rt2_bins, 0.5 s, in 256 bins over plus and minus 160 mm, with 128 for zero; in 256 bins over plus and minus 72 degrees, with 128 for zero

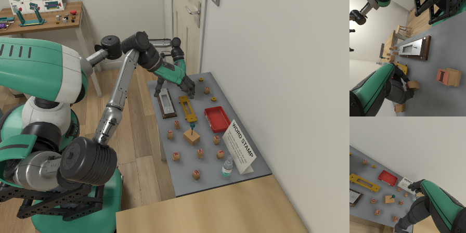R 568 -21 276, 0 0 -100, 100 0 0, 96, tips 15 -12 123, 21 106 124, 4 106 125, -13 107 122, -28 104 102. L 655 321 30, 44 -23 -87, 44 90 -1, 7, tips 15 -30 124, 16 -60 125, 7 -43 71, -10 -40 63, -21 -39 57. Camera 520 -605 765, 6 69 -72, 99 -10 -1

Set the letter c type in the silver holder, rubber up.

0 128 128 128 128 128 128 0 128 128 128 128 128 128 128 128 128 128 128 128 128 128 128 126 127 154 128 127 149 255 128 128 128 128 128 128 128 128 124 128 128 125 128 127 125
